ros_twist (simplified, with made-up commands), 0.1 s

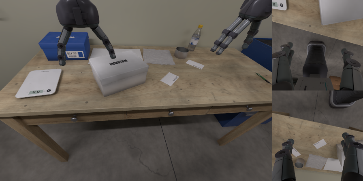R 473 -491 314, 0 0 -100, -5 100 0, 126, tips 0 -75 146, 12 74 147, -12 74 147. L 564 -9 277, 0 0 -100, 0 -100 0, 126, tips 0 75 145, 12 -74 147, -12 -74 147. Camera 208 -32 469, 65 -27 -71, -32 -95 7

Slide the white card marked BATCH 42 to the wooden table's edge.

right_twist: {linear: {x: 0.094, y: 0.016, z: -0.059}, angular: {x: 0.01, y: 0.01, z: 0.68}}
right_gripper: {position: 0.126}
right_thumb: {thumb_x: 0.000, thumb_y: 0.000, thumb_z: 0.000}
right_index: {index_x: 0.000, index_y: 0.000, index_z: 0.000}
right_middle: {middle_x: 0.000, middle_y: 0.000, middle_z: 0.000}
left_twist: {linear: {x: 0.000, y: 0.000, z: 0.000}, angular: {x: 0.00, y: 0.00, z: 0.00}}
left_gripper: {position: 0.126}
left_thumb: {thumb_x: 0.000, thumb_y: 0.000, thumb_z: 0.000}
left_index: {index_x: 0.000, index_y: 0.000, index_z: 0.000}
left_middle: {middle_x: 0.000, middle_y: 0.000, middle_z: 0.000}
